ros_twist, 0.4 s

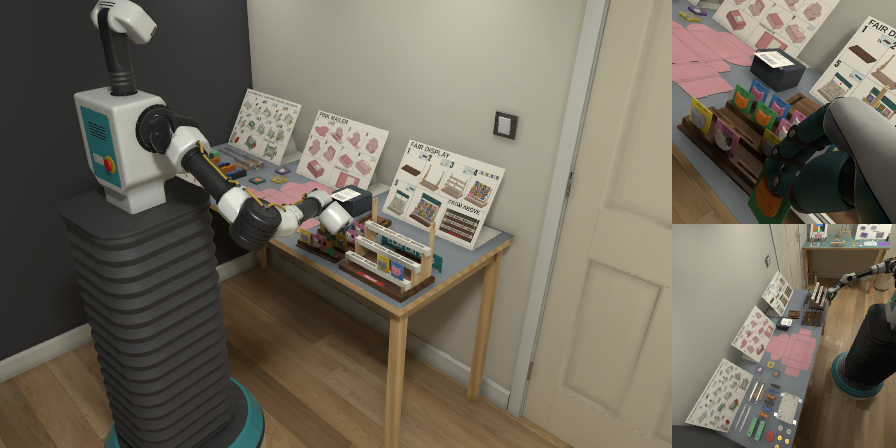R 404 -344 947, 15 39 -91, 88 36 30, 0, tips 16 43 124, 24 52 125, 6 51 125, -10 43 56, -22 42 51. Base. Camera -744 -1368 1798, 67 58 -47, 66 -76 0

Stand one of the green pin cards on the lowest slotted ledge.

twist: {linear: {x: -0.001, y: -0.002, z: 0.000}, angular: {x: 0.00, y: 0.00, z: 0.00}}
gripper: {position: 0.000}
thumb: {thumb_x: 0.000, thumb_y: 0.000, thumb_z: 0.000}
index: {index_x: 0.000, index_y: 0.000, index_z: 0.000}
middle: {middle_x: 0.000, middle_y: 0.000, middle_z: 0.000}
ring: {ring_x: 0.000, ring_y: 0.000, ring_z: 0.000}
little: {little_x: 0.000, little_y: 0.000, little_z: 0.000}
cmd_vel: {linear: {x: -0.015, y: -0.147}, angular: {z: 0.004}}
